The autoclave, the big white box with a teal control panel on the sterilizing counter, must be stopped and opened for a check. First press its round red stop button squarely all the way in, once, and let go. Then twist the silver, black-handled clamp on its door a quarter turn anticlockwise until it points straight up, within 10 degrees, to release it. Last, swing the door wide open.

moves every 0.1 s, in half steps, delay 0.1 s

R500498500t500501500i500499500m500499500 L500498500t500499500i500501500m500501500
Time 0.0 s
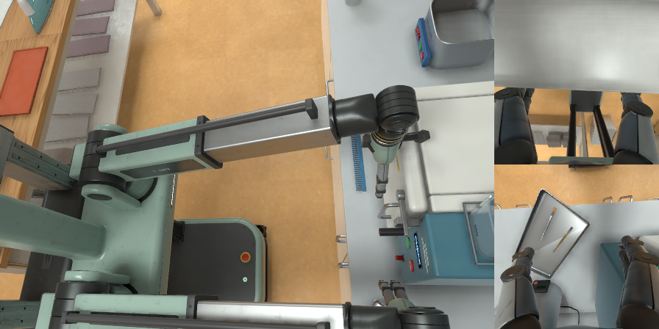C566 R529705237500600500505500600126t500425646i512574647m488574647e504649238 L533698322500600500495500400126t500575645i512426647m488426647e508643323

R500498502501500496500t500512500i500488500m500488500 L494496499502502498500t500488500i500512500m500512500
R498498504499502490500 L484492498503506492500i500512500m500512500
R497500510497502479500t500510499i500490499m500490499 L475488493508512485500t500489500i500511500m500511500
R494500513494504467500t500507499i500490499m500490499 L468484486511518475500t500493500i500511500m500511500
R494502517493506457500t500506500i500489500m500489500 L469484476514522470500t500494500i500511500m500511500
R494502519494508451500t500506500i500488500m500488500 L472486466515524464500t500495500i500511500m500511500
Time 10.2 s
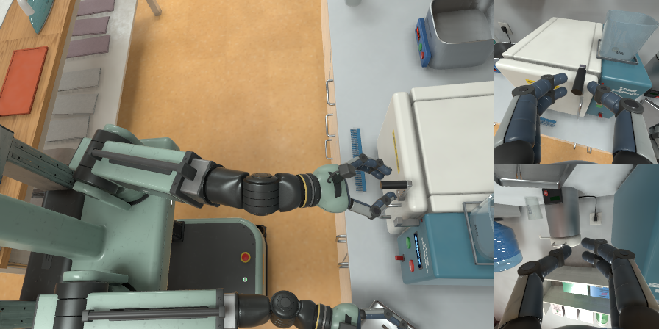C566 R533710228596512474527498596014t500484645i512515646m488515647e450696244 L529668298590542513514500401032t500526645i512478646m488477646e452650299

L482500500500500502500
L460500501499502510500
L439500502500504518500
L437508504498510528500
L451520506500518532500
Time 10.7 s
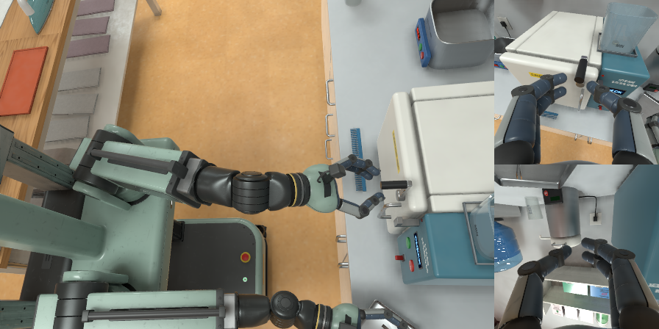C566 R533710228596512474527498596014t500484645i512515646m488515647e450696244 L520668298587549511512500401030t500524646i512478646m488477646e446647301

L477544507498528532500
L505568509497538526500
L525588509496544518500
L537602511493546507500
L539610509492548499500
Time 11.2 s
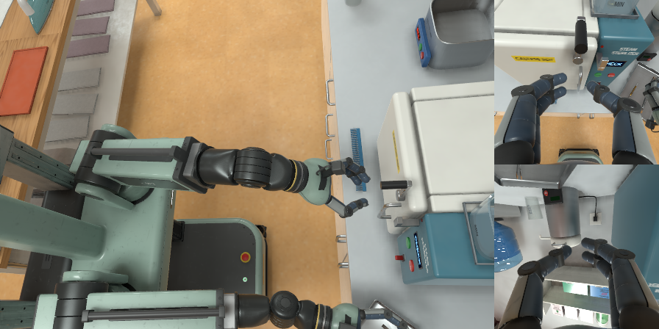C566 R533710228596512474527498596014t500484645i512515646m488515647e450696244 L520682299577563489487499401030t500524646i512478646m488477646e450652311

L535616510491548493500
L529614508490546487500
L521610507490542483500
L516596502489536474500
L515578496490530468500
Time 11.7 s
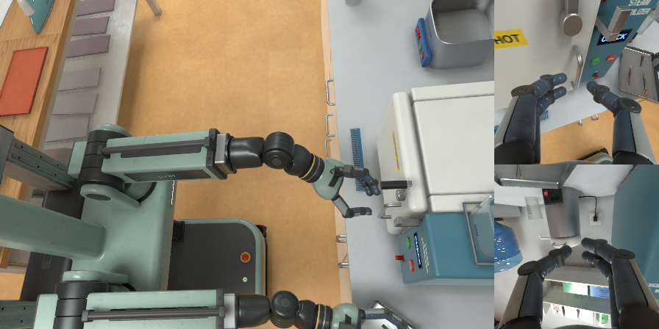C566 R533710228596512474527498596014t500484645i512515646m488515647e450696244 L526705300575554462457495410030t500524646i512478646m488477646e456673324

L521552491492520467500
L533530482495512473500
L537512480496504483500
L533502480
L522500487
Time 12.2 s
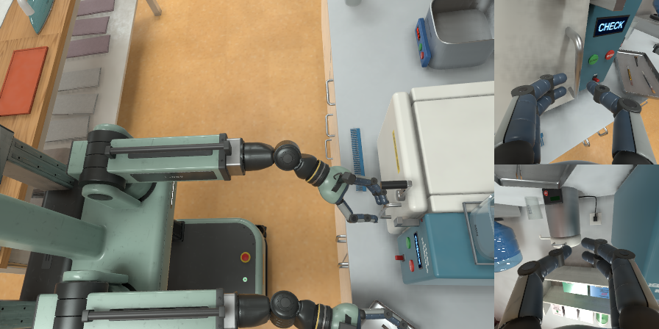C566 R533710228596512474527498596014t500484645i512515646m488515647e450696244 L532712297579540453449499414030t500524646i512478646m488477646e459685326

L511498493500500498500
hold
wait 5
L498496500
hold
hold
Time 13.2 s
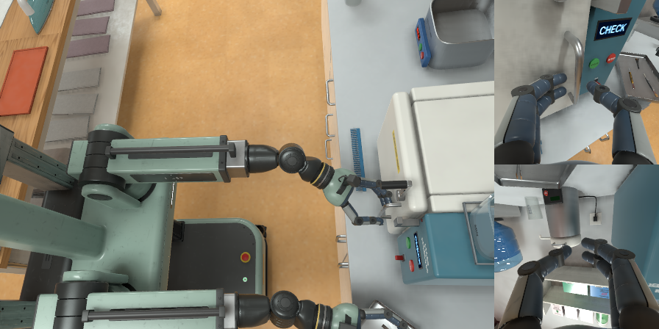C566 R533710228596512474527498596014t500484645i512515646m488515647e450696244 L533712296579539453449500414030t500524646i512478646m488477646e460685325

hold
Lt500498500
L504498499t500495500i500504501m500504501
L506498497t500495500
Lt500495500i500504500m500505500
L504500497t500495500i500506500m500506500
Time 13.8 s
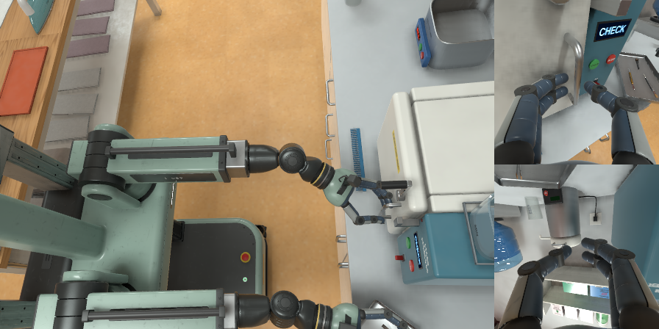C566 R533710228596512474527498596014t500484645i512515646m488515647e450696244 L534711295579539453449500414021t500519646i512481647m488481647e461685325

L504500497t500495500i500506500m500506500
Lt500495500i500505500m500506500
Lt500495500i500506500m500506500
Lt500495500i500506500m500506500
L500498500t500495500i500506500m500506500
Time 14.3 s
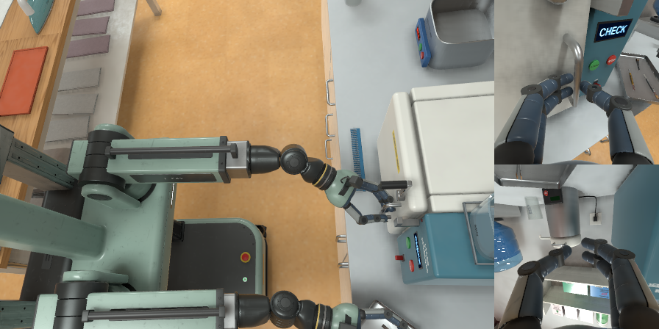C566 R533710228596512474527498596014t500484645i512515646m488515647e450696244 L535712295579539453449500414005t500511646i512489647m488489647e462685325

Lt500495500i500506500m500506500
L494498501500504500500t500495498i500505498m500506498
L486498502500510500500t500484491i500512494m500514493
L469498506500520500500t500476484i500518489m500521487
L452498512500528500500t500473481i500518488m500524485
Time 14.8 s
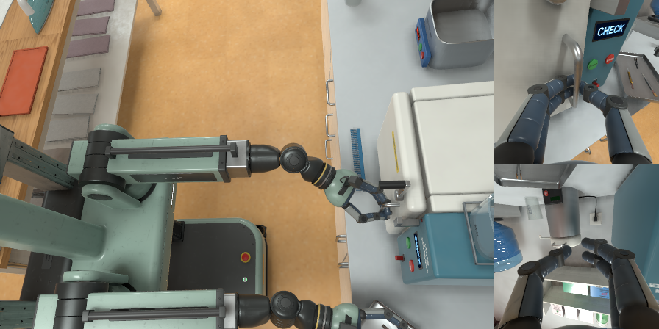C566 R533710228596512474527497596014t500484645i512515646m488515647e450696244 L533712295577539449445500417000t500505643i512499644m488494646e461685326

L433498522500538500500t500474482i500517489m500523486
L420498528500544500500i500517490m500518490
L408498541500548500500
L401496552500548500500
L397496566500546500500
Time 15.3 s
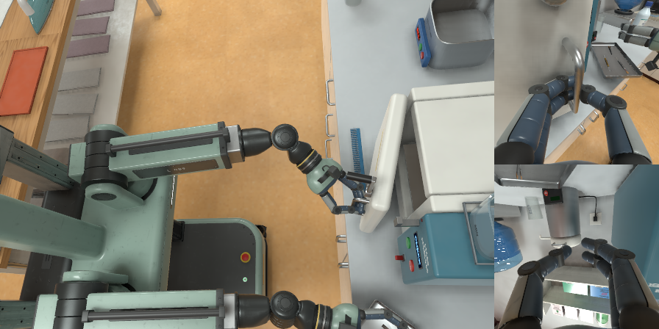C566 R533710228596512474527497596014t500484645i512515646m488515647e450696244 L517712300559540430424500435000t500502642i512500643m488500643e456685339

L398498576500544500500
L404498587500538502500
L409498595500534502500
L418498605500528502500
L426498610500522500500
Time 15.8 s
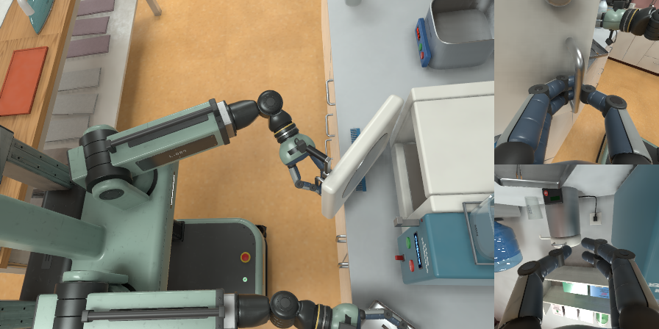C566 R533710228596512474527497596014t500484645i512515646m488515647e450696244 L497712316540540417410500457000t500502642i512500642m488500643e449685357

L437498617500516500500
L447498620
L460498626
L470500629502498502500
L481500631502492502500i500514492
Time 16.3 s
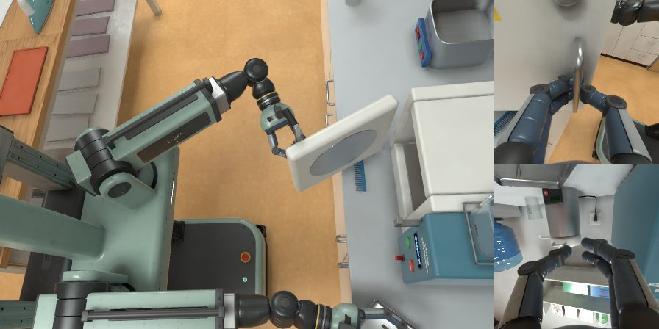C566 R533709228596512474527497596014t500484645i512515646m488515647e450696244 L485712339534540415407500463000t500502642i512503641m488499643e444685377

L492500630502486502500
L502500625502482500500m500518489
L512500616502478500500
L518500599502476500500
L518500581502478502500
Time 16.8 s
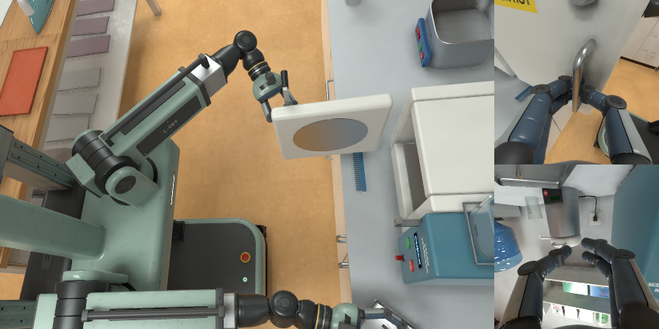C566 R533709228596512474527498596014t500484645i512515646m488515647e450696244 L485712364544540420412500452000t500501641i512503641m488499644e441685395

L516498563500482502500t500477484
L514498548500484500500i500514492
L510498534500488500500t500482488i500511494m500515492
L507498521t500486492i500508496m500511494
L505498511t500485491m500512494
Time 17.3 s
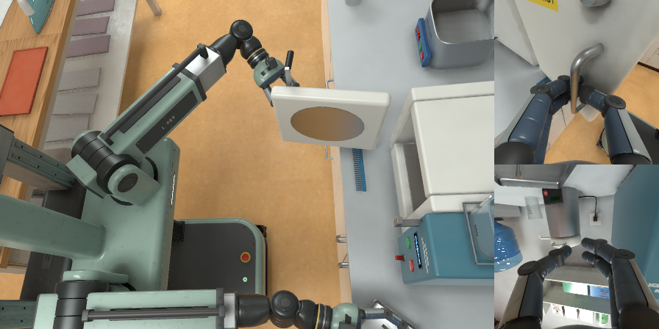C566 R533710228596512474527498596014t500484645i512515646m488515647e450696244 L488712374552540425418500443000t500500641i512502642m488499644e440685401

L501498504500498500500i500509495
Lt500481487i500512493m500515491
Lt500478485i500515492m500518490
hold
Lt500478485i500515491m500518489
L500500502t500482487i500512493m500515491
L499500508t500498497i500497500m500500498
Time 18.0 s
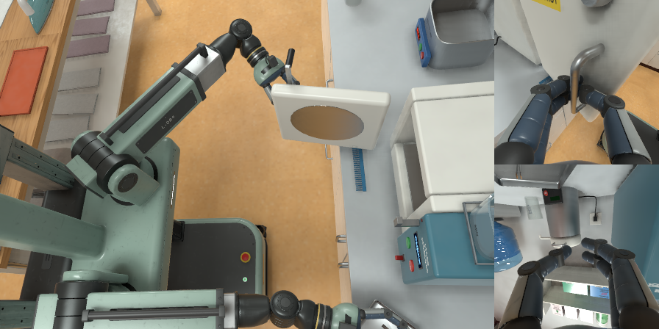C566 R533710228596512474527498596014t500484645i512515646m488515647e450696244 L489712374553540425418500442000t500500642i512502643m488499644e440685401

L498498514t500517503i500481503m500484502
L498498518t500523504i500478504m500479503
L496498518i500478504m500481503
L490498517t500514502i500488502
L479498520t500506500
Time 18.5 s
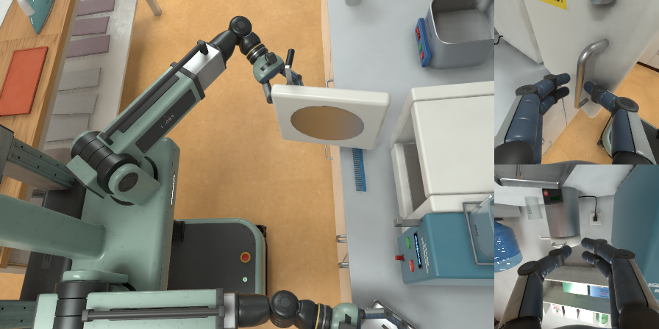C566 R533710228596512474527498596014t500484645i512515646m488515647e450696244 L488712378553540425418500442027t500523645i512479646m488479647e440685404

L468498528t500502500
L455498537i500499500
L444500545
L435500552
L428500559
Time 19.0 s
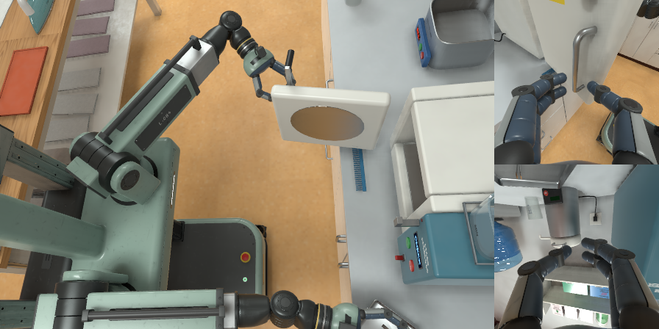C566 R533710228596512474527498596014t500484645i512515646m488515647e450696244 L479712385553540425418500442031t500525645i512477647m488477647e432685410

L432498556
L444498545
L462498529
hold
hold
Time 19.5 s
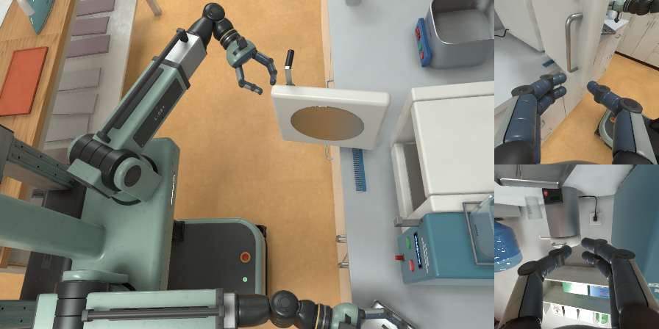C566 R533710228596512474527498596014t500484645i512515646m488515647e450696244 L468712394553540425418500442031t500525645i512477647m488477647e424685418

hold
hold
hold
hold
hold
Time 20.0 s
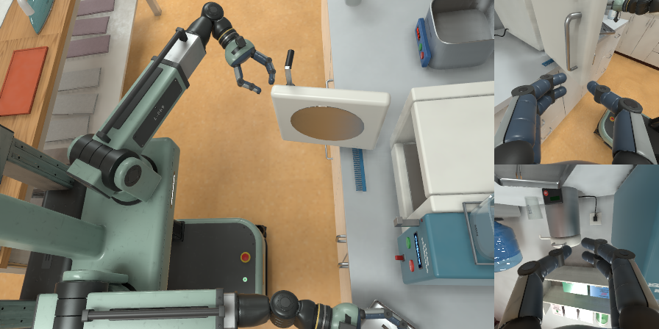C566 R533710228596512474527498596014t500484645i512515646m488515647e450696244 L468712394553540425418500442031t500525645i512477647m488477647e424685418

hold
L500498500
hold
hold
hold
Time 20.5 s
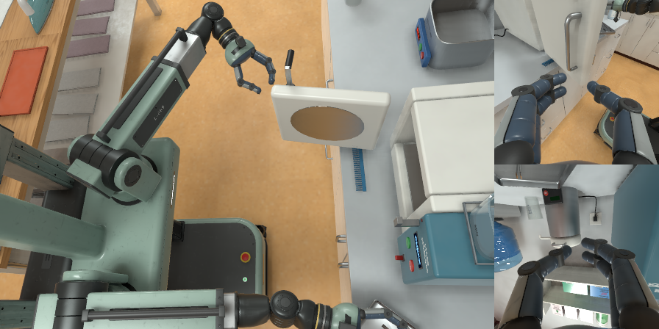C566 R533710228596512474527498596014t500484645i512515646m488515647e450696244 L468712394553540425418500442031t500525645i512477647m488477647e424685418

done
